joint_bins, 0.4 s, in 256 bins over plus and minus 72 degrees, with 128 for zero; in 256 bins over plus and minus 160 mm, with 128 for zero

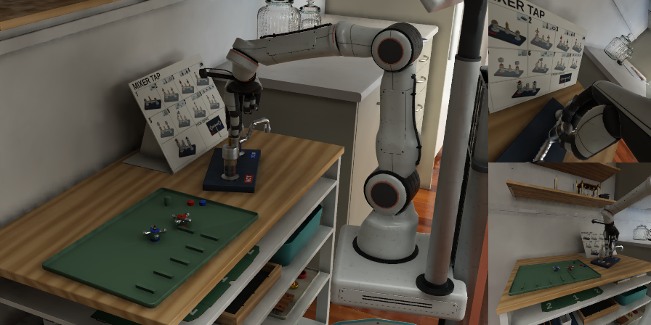R joints 17 -2 109 -56 68 56, 527 -250 144, 1 0 -100, 25 -97 0, 21, tips 21 44 176, 34 88 178, 8 84 177, -14 61 80, -31 59 72. Torso joints 296. Base. Camera 106 1601 857, 19 -90 -40, -98 -21 1

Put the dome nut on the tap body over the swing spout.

123 140 114 114 162 150 12 128 128 128 128 128 128 128 128 128 128 128 128 128 128 128 128 128 128 128
